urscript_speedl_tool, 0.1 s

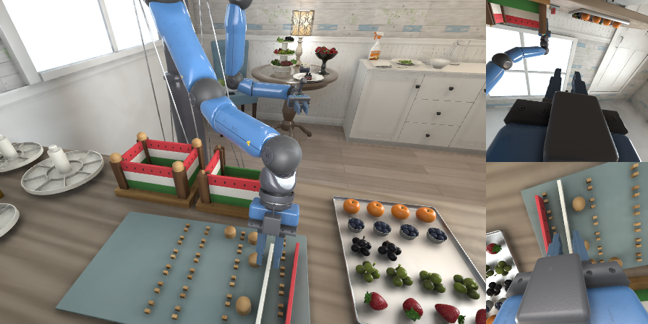R 50 448 288, -10 92 -37, -97 0 25, 24. L 254 392 954, -2 0 -100, 100 0 -2, 24. Base. Camera 539, 0 57 82, 100 1 0

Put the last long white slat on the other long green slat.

speedl(in_tool([-0.002, 0.000, 0.005, 0.00, 0.00, 0.00]), a=5) # right
rq_move(191) # right
speedl(in_tool([0.012, -0.002, -0.002, 0.00, 0.00, 0.00]), a=5) # left
rq_move(191) # left
set_base([0.000, 0.000, 0.00])
